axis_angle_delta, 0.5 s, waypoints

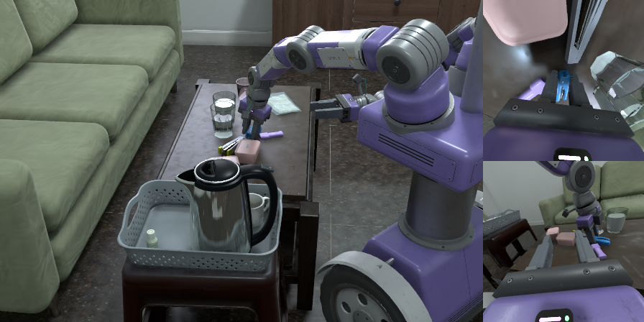R 460 6 140, 48 88 0, 88 -48 0, 44. L 649 116 24, 27 0 -96, 91 32 26, 25. Camera -635 1129 922, 68 -51 -53, -61 -79 -2

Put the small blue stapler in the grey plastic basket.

right position: 0.0 0.0 0.0; rotation: -0.72 -0.68 -0.15 0.1
left position: -0.6 0.0 4.5; rotation: -0.20 0.15 0.97 0.5; gripper: 1.9
